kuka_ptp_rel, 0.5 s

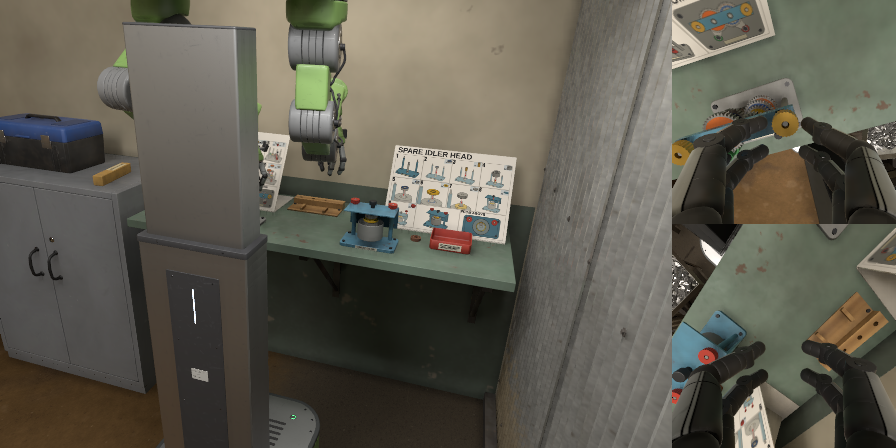R joints -10 -7 55 68 111 158 78, 494 -122 203, 0 0 -100, 72 69 0, 39, tips 18 -28 146, 18 28 146, -18 27 146, -18 -27 146. L joints -13 -47 82 65 136 125 -140, 384 129 140, 0 0 -100, -32 -95 0, 37, tips 19 26 146, 18 -26 146, -18 -25 146, -18 26 147. Torso joints 838. Base. Camera -987 -561 626, 89 25 -37, 28 -96 4

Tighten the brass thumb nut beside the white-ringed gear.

R: GRIP(39.1)
L: PTP_REL {A1 -2.89, A2 6.42, A3 -9.13, A4 6.18, A5 -3.77, A6 5.49, A7 52.08}
L: SET_middle({middle_x 0.0, middle_y -1.2, middle_z 0.2})
